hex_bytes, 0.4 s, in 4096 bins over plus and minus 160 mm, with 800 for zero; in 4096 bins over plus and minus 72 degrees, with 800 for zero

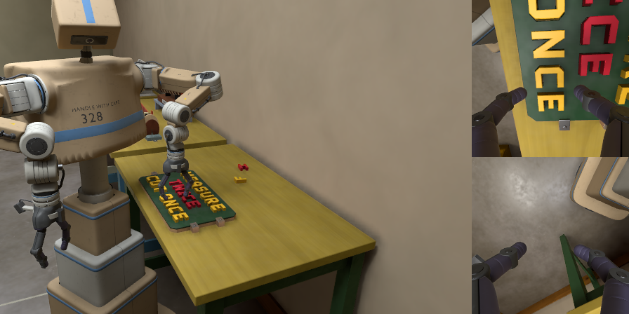R -434 600 814, 0 100 0, 21 0 98, 59, tips 0 -38 146, 0 37 146. L -186 631 1234, -1 100 0, 89 0 47, 58, tips 0 38 146, 0 -37 146. Base. Camera 701, 2 36 93, 100 -5 0

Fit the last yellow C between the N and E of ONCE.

8037FD80180080080087B8008008008008008008137F74D2800800800889800800800800800800800800800
